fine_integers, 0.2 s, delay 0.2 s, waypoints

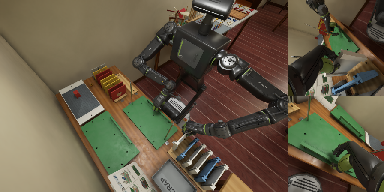R 345 49 55, -6 2 -100, 100 -1 -6, 28, tips 15 25 124, 24 68 125, 7 68 125, -10 41 59, -22 40 54. L 381 317 152, 38 -1 -93, 1 100 -1, 1, tips 15 -37 124, 24 -53 126, 7 -53 126, -10 -42 57, -22 -42 51. Base. Camera 779 336 939, -39 -42 -82, -76 64 4
34473,4932,5520,-21940,-21685,366,2809,1496,2496,12438,2426,6804,12550,668,6806,12534,-977,4080,5917,-2193,3994,5427,38141,31675,15197,159,27545,-161,131,1546,-3700,12387,2405,-5324,12570,691,-5338,12562,-1024,-4160,5669,-2184,-4164,5103,0,0,0

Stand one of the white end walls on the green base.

34973,2264,9422,-20276,-23244,584,2841,1463,2557,12437,2347,6797,12554,668,6919,12550,-978,4113,6249,-2086,3948,5874,33847,24238,16159,535,28253,23,0,1629,-4946,11945,2251,-4715,12350,607,-4674,12242,-1060,-4190,5655,-2152,-4180,5048,-26,-8,0
